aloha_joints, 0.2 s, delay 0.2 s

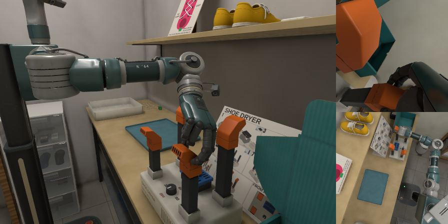R joints 44 89 -44 81 48 -102 70, 342 -681 259, -37 -1 -93, 0 -100 1, 40, tips 15 18 124, 24 73 125, 7 73 125, -10 43 56, -22 42 51. Torso joints 752. Base. Camera 93 -1032 497, 45 84 -30, 88 -48 -1
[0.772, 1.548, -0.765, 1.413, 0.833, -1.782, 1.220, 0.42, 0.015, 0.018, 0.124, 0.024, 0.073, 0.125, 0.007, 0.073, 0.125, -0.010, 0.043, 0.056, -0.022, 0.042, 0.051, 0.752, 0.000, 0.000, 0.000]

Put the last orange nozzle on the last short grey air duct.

[0.750, 1.545, -0.780, 1.409, 0.841, -1.752, 1.244, 0.27, 0.017, 0.037, 0.120, 0.023, 0.063, 0.124, 0.006, 0.064, 0.123, -0.010, 0.044, 0.056, -0.022, 0.042, 0.050, 0.752, 0.000, 0.000, 0.000]
